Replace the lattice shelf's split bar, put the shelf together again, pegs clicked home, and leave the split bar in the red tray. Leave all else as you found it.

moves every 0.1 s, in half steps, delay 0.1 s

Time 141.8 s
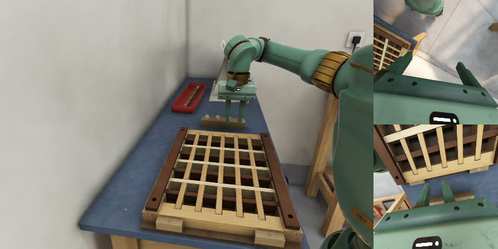C525 R536576424500600499401500517028e577529485 L565537292499600501517501401110e588510229

R469504604
R470506599
R477510579
R484512553
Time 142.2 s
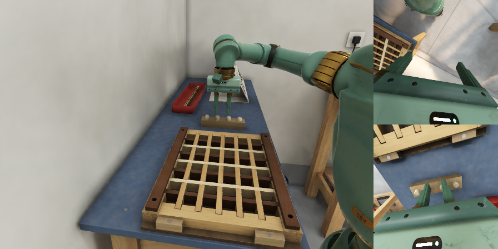C525 R530577444499600499401500517028e587534488 L565537292499600501517501401110e588510229

R492510529
hold
hold
R500500500
hold
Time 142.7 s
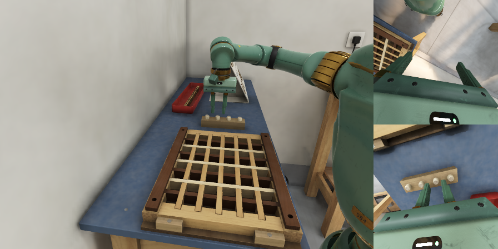C525 R529578448499600500401499517028e588535489 L565537292499600501517501401110e588510229

hold
hold
R500512500
R500524500
R502526500
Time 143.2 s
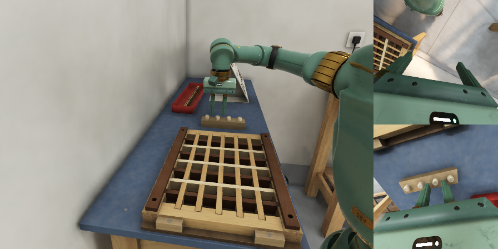C525 R529581448499600500401500517028e589535489 L565537292499600501517501401110e588510229

R502520500
R500510500
hold
hold
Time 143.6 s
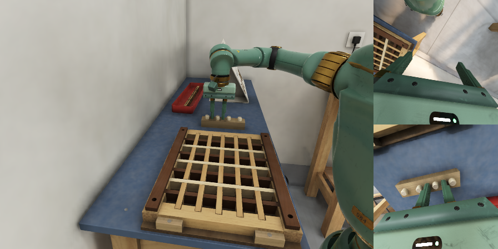C525 R529584448499600500401500517028e589536489 L565537292499600501517501401110e588510229

R502500500500500500472
hold
hold
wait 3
R500488500
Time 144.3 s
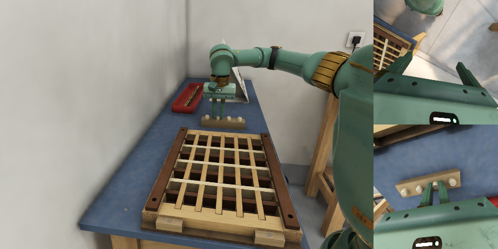C525 R529584448499600500401500517015e589536489 L565537292499600501517501401110e588510229

R500476500
R500470500
R497468497
R483460481
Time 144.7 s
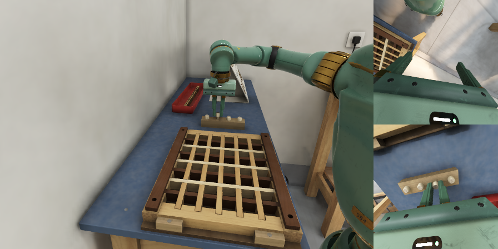C525 R529579448499600500401499517015e588535488 L565537292499600501517501401110e588510229

R465454465
R445460447e426452472 Le500500502
R431472434e415448462
R425478427e412452451
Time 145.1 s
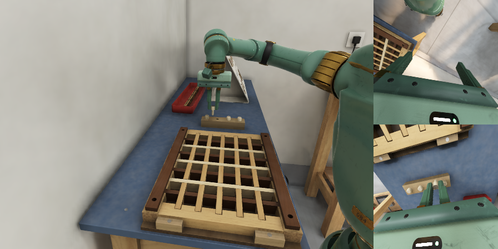C525 R520571439500600500401500517015e573526483 L565537292499600500517501401110e588510229

R425486425e417462443
R425490425e420466441
R431496432
R447506449
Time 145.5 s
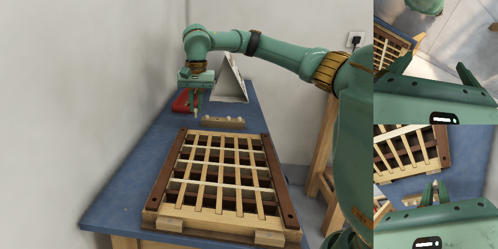C525 R503568423500600500401500517015e555518470 L565537292499600500517501401110e588510229

R466516467
R484516485
R495510495
R500504500
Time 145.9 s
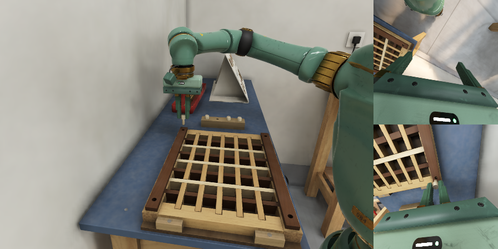C525 R497571417500600500402500517015e551519466 L565537292499600500517501401110e588510229

R502502501
R502502501
hold
hold
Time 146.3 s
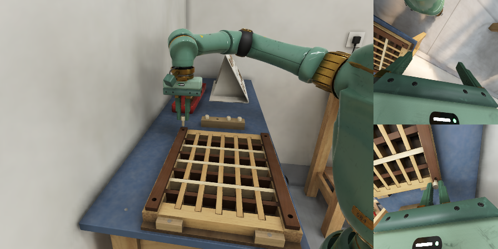C525 R497571417500600500401500517015e551519466 L565537292499600501517501401110e588510229

hold
R500510500
R500520500
R502520501
R502514501
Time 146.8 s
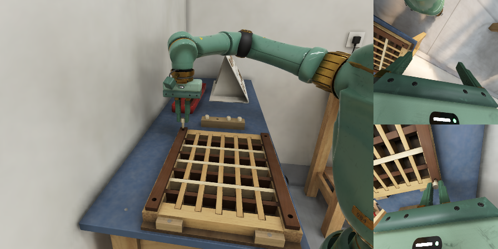C525 R497574417500600500401500517015e551521466 L565537292499600501517501401110e588510229

R502512500
R502514500
R500512500
R500512500
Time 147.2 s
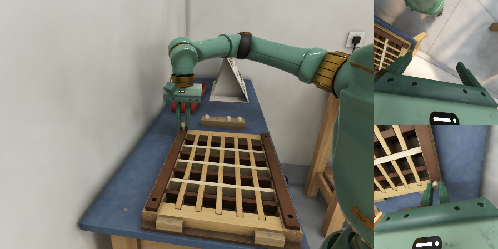C525 R497577417499600500401499517015e551522466 L565537292499600501517501401110e588510229

hold
R500504500
hold
hold
R500508502
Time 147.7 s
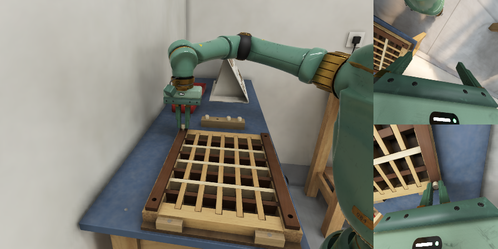C525 R497578417500600500401500517015e550522466 L565537292499600501517501401110e588510229

R500514502
R500518500
R500522500
R500520500500500500500
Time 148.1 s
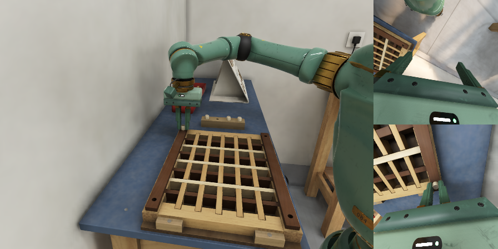C525 R497580417499600500402500517015e550523466 L565537292499600501517501401110e588510229

hold
R500504502
R500498502
hold
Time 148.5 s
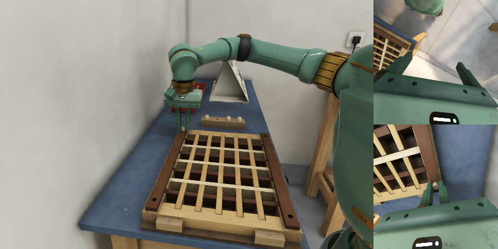C525 R497580417500600500401500517015e550523467 L565537292499600501517501401110e588510229

hold
R500496502500500500513
hold
hold
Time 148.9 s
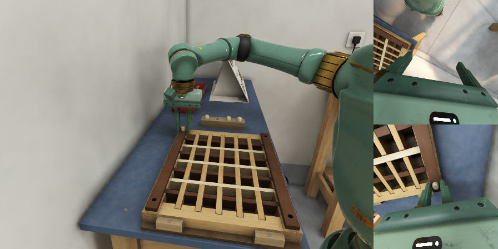C525 R497580417500600499401500517028e550523467 L565537292499600501517501401110e588510229

R502500500
hold
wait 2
R500484500
R503470503
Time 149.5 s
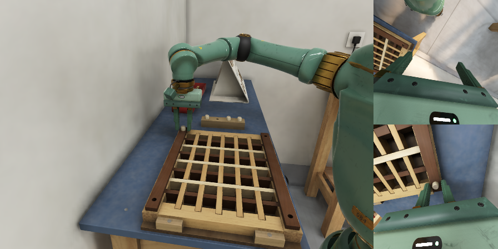C525 R497580417500600500401500517028e550523467 L565537292499600501517501401110e588510229

R518466525
R536472549
R546484565
R550496573
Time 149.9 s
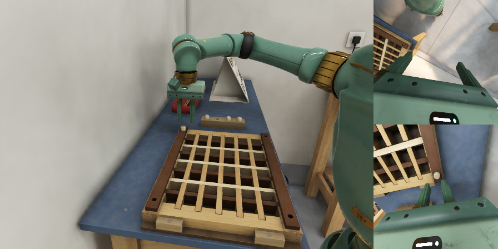C525 R502574424499600499401499517028e559522474 L565537292499600501517501401110e588510229

R552502574
R552506574
R550510573
R546512567
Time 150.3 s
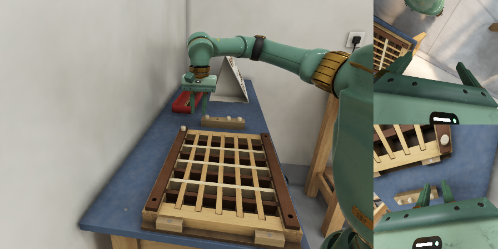C525 R512575440499600499401499517028e574528483 L565537292499600501517501401110e588510229

R534514550
R521516530
R509512514
R503506503
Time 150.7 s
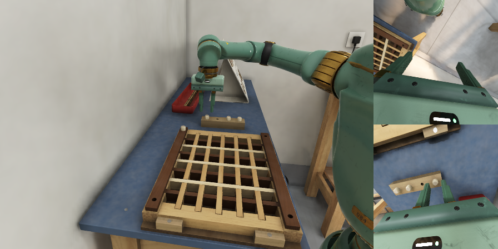C525 R519578449499600499401499517028e581532487 L565537292499600501517501401110e588510229

hold
hold
hold
R500512500
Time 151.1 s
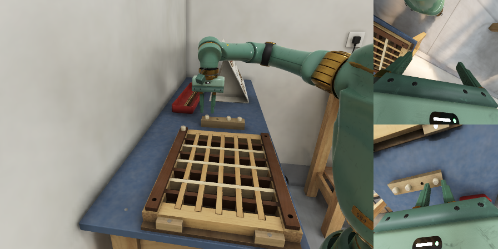C525 R519578449499600500401499517028e581531486 L565537292499600501517501401110e588510229

R500524500
R502528500
R502522500
hold
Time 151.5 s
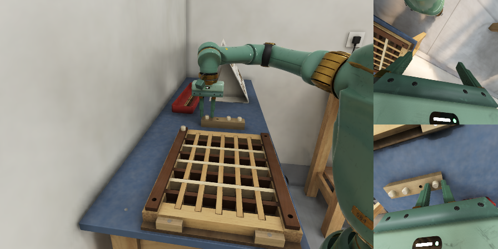C525 R519584449500600500401500517028e581532487 L565537292499600501517501401110e588510229

hold
hold
R500500500500500502472
hold
R502498501500500500500
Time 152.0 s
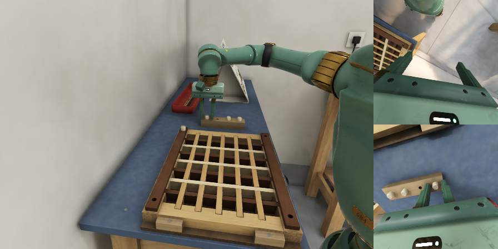C525 R519584449499600500401499517015e582532487 L565537292499600501517501401110e588510229

R502498501
hold
hold
R500488500
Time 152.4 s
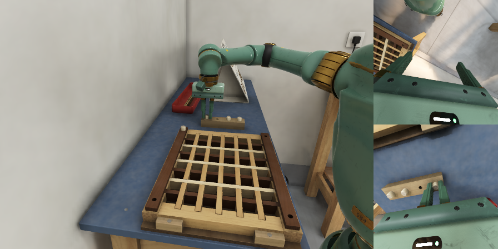C525 R519584449499600500401499517015e582533487 L565537292499600501517501401110e588510229

R500476500
R502470500
R501468494
R491466471
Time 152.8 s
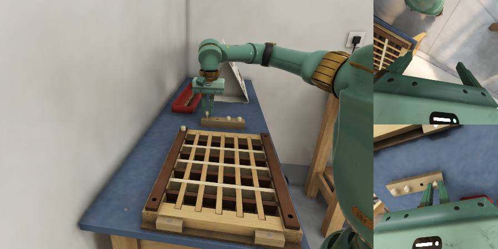C525 R519578449499600500402499517015e581532486 L565537292499600501517501401110e588510229

R482466442
R475472418e435464470
R469478404e427460460
R469484401e426462454
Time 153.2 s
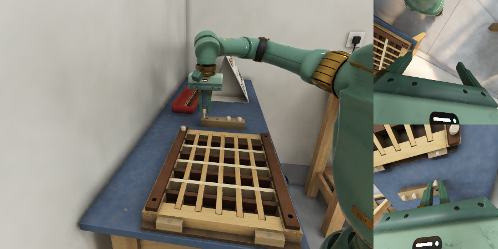C525 R514572433499600501401499517015e568524480 L565537292499600500517501401110e588510229

R470488398
R470488396
R468490397
R468492397
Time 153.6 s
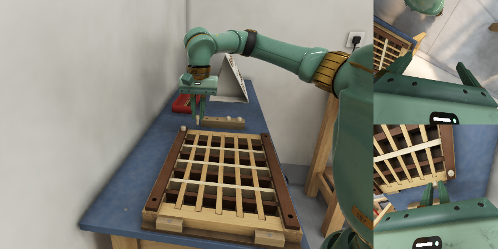C525 R507570411500600501401500517015e552518467 L565537292499600500517501401110e588510229

R468494399
R468494397
R468494397
R468494397
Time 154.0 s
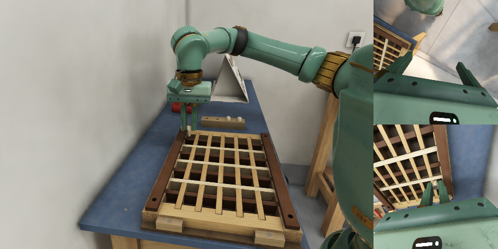C525 R500568389500600500401500517015e539516449 L565537292499600500517501401110e588510229

R468496397
R468496397
R468496397
R466498397
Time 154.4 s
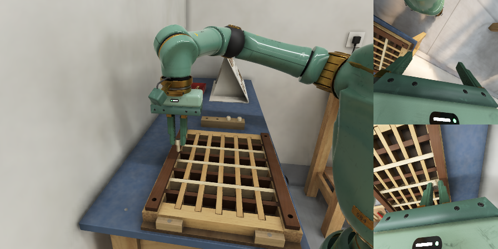C525 R493567367500600500401500517015e531515428 L565537292499600500517501401110e588510229

R466498399
R468502399
R469506404
R474510426
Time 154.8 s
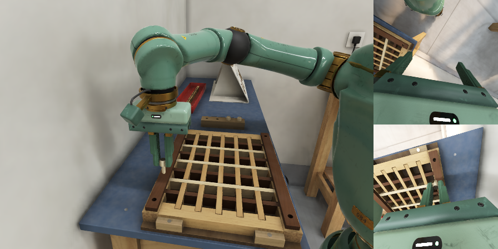C525 R486568345501600500401500517015e530517402 L565537292499600500517501401110e588510229

R482512451
R491512478
R497508495
R499504502
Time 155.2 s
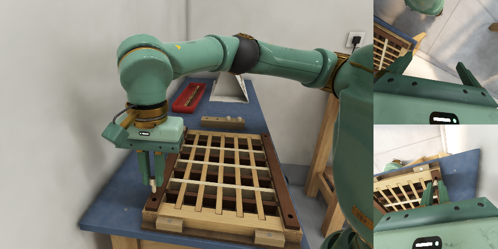C525 R483570338500600500401500517015e531519393 L565537292499600501517501401110e588510229

R500502502
hold
R500500500
hold
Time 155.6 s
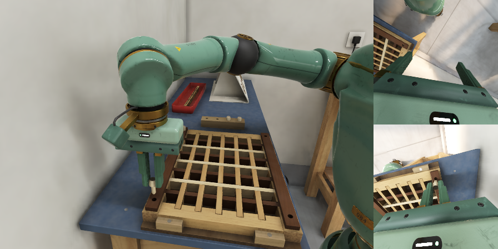C525 R483571338499600500401499517015e531519393 L565537292499600501517501401110e588510229

hold
hold
R502510501
R502520500
R500520500
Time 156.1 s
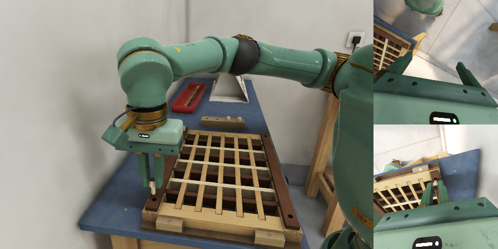C525 R483573338499600500401499517015e531521393 L565537292499600501517501401110e588510229

R500516500
R500512500
R502512500
R502512500
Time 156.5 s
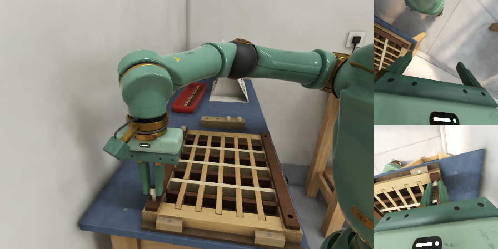C525 R483576338499600500401500517015e530523393 L565537292499600501517501401110e588510229

R500512502
R500510502
hold
hold
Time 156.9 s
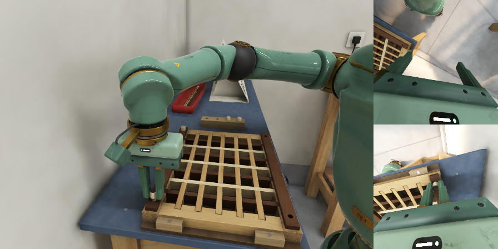C525 R483578338499600500401500517015e530523394 L565537292499600501517501401110e588510229

hold
R500506500
R500512500
R500518502
R500520502
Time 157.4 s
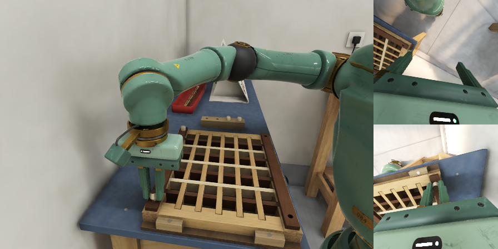C525 R483579338499600500402499517015e530524394 L565537292499600501517501401110e588510229

R500520502
hold
R500504500
R500498500
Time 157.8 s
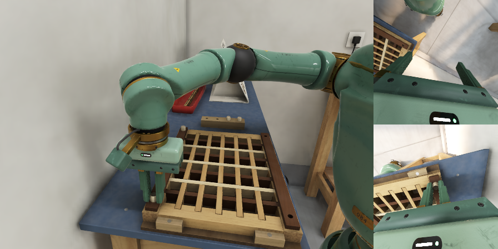C525 R483580338499600499401499517015e530525394 L565537292499600501517501401110e588510229

R500496500
hold
hold
R500496502500500500513
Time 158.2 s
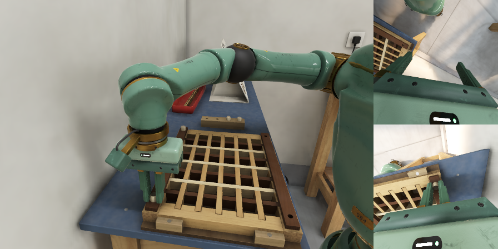C525 R483580338500600500401500517015e530525394 L565537292499600501517501401110e588510229

hold
R502498500
hold
hold
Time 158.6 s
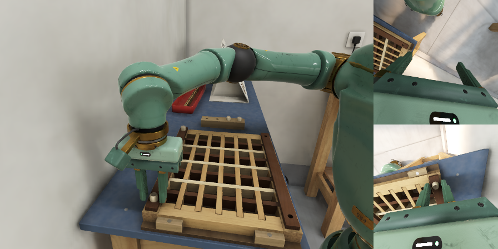C525 R483580338500600500401500517028e530524394 L565537292499600501517501401110e588510229

hold
R502486501
R504472507
R518464535
R534466566
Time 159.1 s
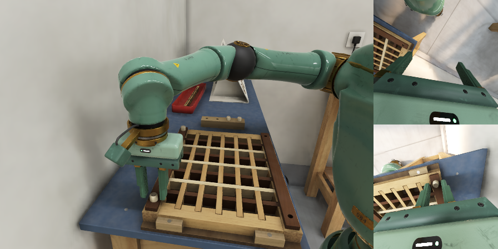C525 R484576339500600500401500517028e530521399 L565537292499600501517501401110e588510229

R545476588
R549486597
R552492599
R552496599
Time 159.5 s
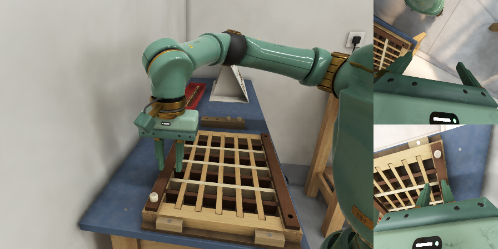C525 R493572358499600500401499517028e530517425 L565537292499600501517501401110e588510229

R552498599
R552498601
R552500601
R552502601
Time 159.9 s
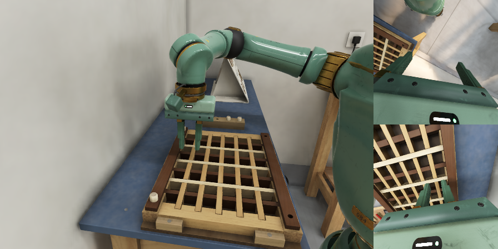C525 R504572379499600499401499517028e538517448 L565537292499600501517501401110e588510229

R552502599
R552502599
R552504601
R552504599
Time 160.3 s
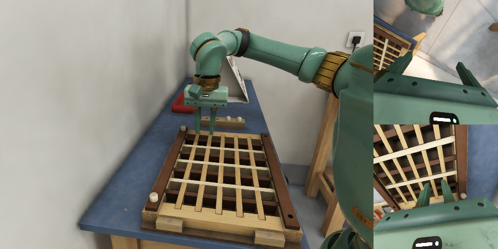C525 R515573401499600499401499517028e552520467 L565537292499600501517501401110e588510229

R552504599
R552506599
R552508599
R552508599
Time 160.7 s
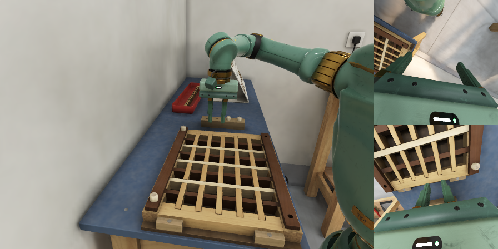C525 R526574422499600499401499517028e572526482 L565537292499600501517501401110e588510229

R550508599
R549512593
R538516573
R526516549
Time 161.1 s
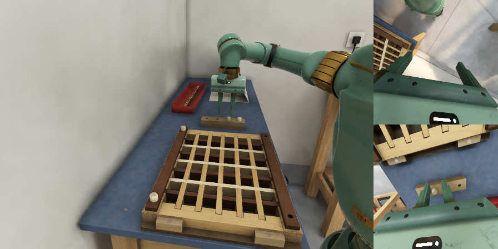C525 R536576441499600499401499517028e592536489 L565537292499600501517501401110e588510229

R514510525
R504504509
R500502502
hold
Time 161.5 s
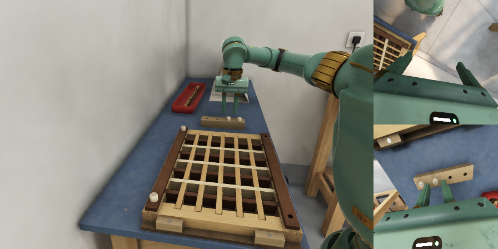C525 R539578446499600500401499517028e595538490 L565537292499600501517501401110e588510229

hold
hold
R500512500
R500526500
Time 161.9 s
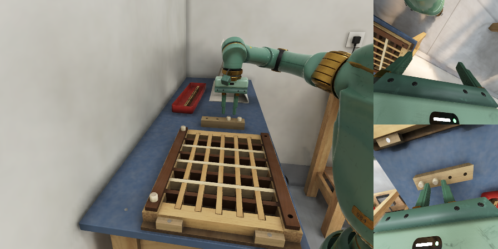C525 R539580446499600500401499517028e595538490 L565537292499600501517501401110e588510229

R500526500
R502520500
R502510500
hold
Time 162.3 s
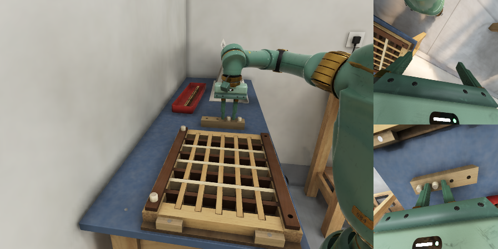C525 R539584446499600500401500517028e596539490 L565537292499600501517501401110e588510229

R500500500
R500500500500500500472
hold
hold
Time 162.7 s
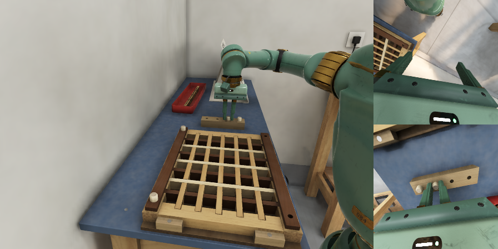C525 R538584446500600500401500517015e596539490 L565537292499600501517501401110e588510229

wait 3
R502480500
R502462500
R500450500
R500446500500500500500
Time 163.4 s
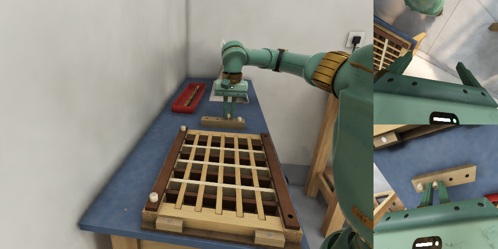C525 R539579446499600500401499517015e595537490 L565537292499600501517501401110e588510229

R500452500
R500462500
R502478500
hold
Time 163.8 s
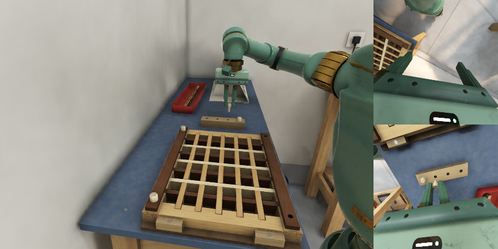C525 R539570446499600500401499517015e593536489 L565537292499600501517501401110e588510229

R500498502
hold
hold
hold
